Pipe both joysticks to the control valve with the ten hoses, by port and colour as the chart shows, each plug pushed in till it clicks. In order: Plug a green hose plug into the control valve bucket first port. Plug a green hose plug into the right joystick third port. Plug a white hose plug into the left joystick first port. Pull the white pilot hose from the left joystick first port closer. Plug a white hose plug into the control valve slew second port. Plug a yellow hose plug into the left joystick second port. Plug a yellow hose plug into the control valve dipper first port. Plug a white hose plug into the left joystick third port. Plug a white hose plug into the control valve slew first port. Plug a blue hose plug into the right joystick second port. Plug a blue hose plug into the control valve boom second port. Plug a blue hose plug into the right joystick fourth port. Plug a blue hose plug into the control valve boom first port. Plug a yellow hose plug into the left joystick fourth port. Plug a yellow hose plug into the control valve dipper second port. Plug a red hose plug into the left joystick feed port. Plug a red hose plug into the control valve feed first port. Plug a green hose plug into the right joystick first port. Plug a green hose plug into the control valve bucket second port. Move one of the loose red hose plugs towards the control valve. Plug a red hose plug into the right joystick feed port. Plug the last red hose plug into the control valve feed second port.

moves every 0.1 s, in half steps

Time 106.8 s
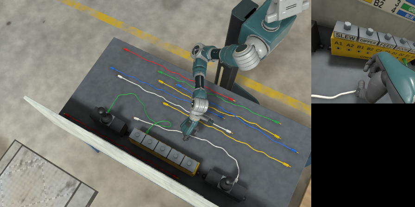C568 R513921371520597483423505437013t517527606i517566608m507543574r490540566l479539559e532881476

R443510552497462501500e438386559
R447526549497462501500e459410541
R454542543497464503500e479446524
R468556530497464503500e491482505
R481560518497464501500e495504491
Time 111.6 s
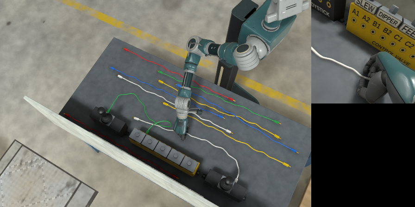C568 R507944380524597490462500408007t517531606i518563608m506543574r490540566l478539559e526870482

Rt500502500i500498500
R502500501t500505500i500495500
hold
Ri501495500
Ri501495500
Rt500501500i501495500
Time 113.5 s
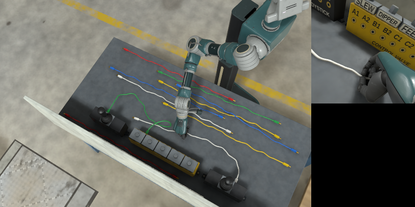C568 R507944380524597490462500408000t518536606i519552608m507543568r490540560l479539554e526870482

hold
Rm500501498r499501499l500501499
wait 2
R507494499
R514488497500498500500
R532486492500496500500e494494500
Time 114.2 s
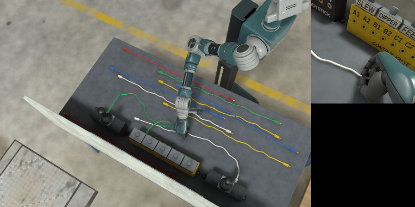C568 R508943380524597490462500407000t518536606i519552609m507544565r490541558l478541553e526870482

R547486485500496500500e497500497
R559490479500496500500r500501499e502508494
R564494477500494500500t501505498e508516490
R566496478m500500499l500500499e507516490
R566498478500496500500r500501499e503516488
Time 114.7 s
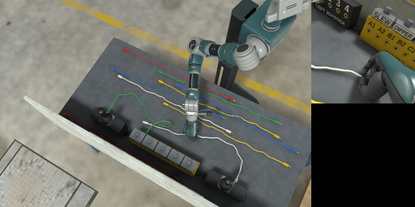C568 R523941375524597491466500406000t518536606i519552609m507544565r490542558l478541552e528873481

R566500478500496500500t500506498e508522486
R565500480500494500500i501494497m500500499e507520483
R567502480r500500499e503516484
R565502480500496500500t501506497i501494496m500501499l500501499e511522483
R565502480500494500500i501493496e522532483
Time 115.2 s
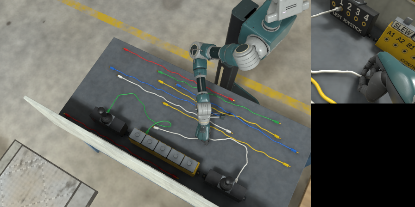C568 R539941370525597492470500405000t517537607i519552609m507545564r490543557l478541552e530878478

R566502482500494500500r500501499e514526482
R565504484500496500500t501507496e505520478
R564502482500496500500i502493495e511524479
R564504482500496500500e516526477
R566504482500496500500e503518473
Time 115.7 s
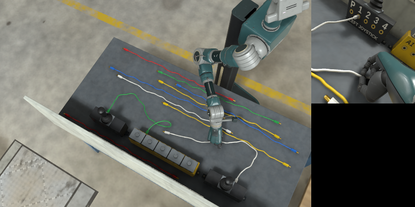C568 R555942366525597493474500404000t518537607i520552609m507545563r490543556l478542551e535885473

R566504482500494500500e486510466
R561504484i499493495e479508463
R547502487500496500500t500508496e483506469
R531502494i500492495e488502477
R516500498
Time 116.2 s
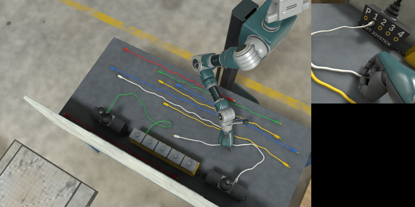C568 R570943362525597495478500403000t517537607i519552609m507545563r490543556l478542551e532887465

R506500500
hold
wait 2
Rt501504497i501497496m500500502r500499502l500499501
Rt500497499i499507498m500500504r500499504l501498505
Rt500491501i499513499m500499506r500496507l501498505
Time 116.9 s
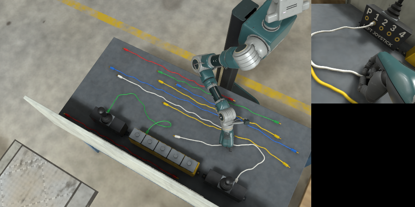C568 R570943362525597495478500402000t518536605i519556607m507545566r490542559l478540554e532887465

Rt500489502i498514500m500498508r500498507
Ri499508501r500499505
Rt500498499m500500505r500501503l500500502
Rt500500499r500500502
hold
Rl500500502
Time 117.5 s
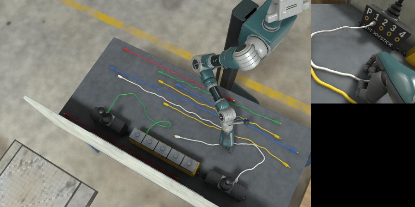C568 R570943362525597495478500403013t517527606i517567608m507544574r490540566l478540558e532887465

R502498501
R502492501e487494495
R502484501l501499501e476488490
R502470501e463480484
R502462501e458476482
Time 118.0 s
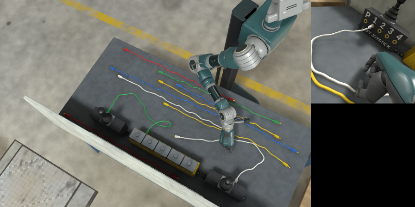C568 R570939362525597494478500403013t517527606i517567608m507544574r490540566l479539560e528885463

R504472502e471482486
Re488494493
hold
hold
R498486499500508500500t500499500i500501500e497498497
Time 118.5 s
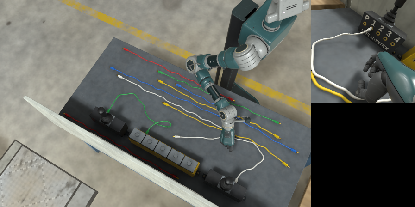C568 R570936362525597495477500403013t517527606i517567608m507544574r490540566l479539560e524883461

R496474498500518500500e498500495
R495470496500528500500e502506494
R495472496500534500500e507510490
R492472494500536500500e506512485
R489472491500534500500e502512479
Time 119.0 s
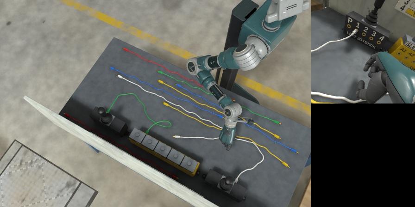C568 R568928360523596488451501413015t517526606i517568608m507544575r490540566l479539560e525884460

R485476489500534500500e500512474
R486478487499534502500e502512470
R484478487499536502500e514520471
R484478487500536500500e527528477
R483480489500534500500e533532477
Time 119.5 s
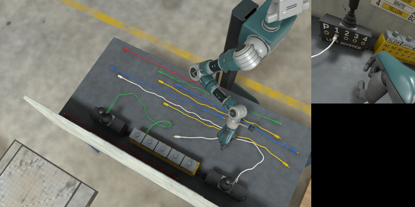C568 R563923357519596481428500430015t517526606i517568608m507544575r490540566l479539560e528889453

R483480489500534500500e531530472
R482480486500536500500e521524461
R482480486500534500500e520520458
R482480486499530502500e520518463
R483482489499524502500
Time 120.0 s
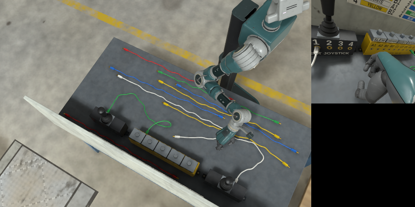C568 R558917352512596476410500457015t517526606i517568608m507544575r490540566l479539560e535895445

R490488493502514501500
hold
hold
hold
R502500501 B500500499
B503504493
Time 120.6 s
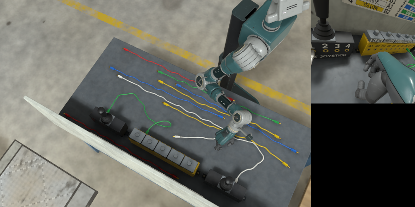C568 R556917352511597477408501461015t517526606i517568608m507544575r490540566l479539560e537897442

B509510480
B516518465
B521525451
B526530441
B530533433
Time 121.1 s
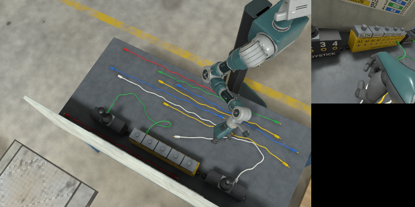C568 R553916361507597475403501476015t517526606i517568608m507544575r490540566l479539560e546897452

B533536427
B534537424
B534536425
B532534430
B529531437
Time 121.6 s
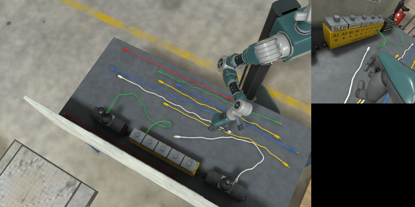C568 R550917375500597474400501503015t517526606i517568608m507544575r490540566l479539560e568897465

B524526446
B519521458
B512514471
B506507486
hold
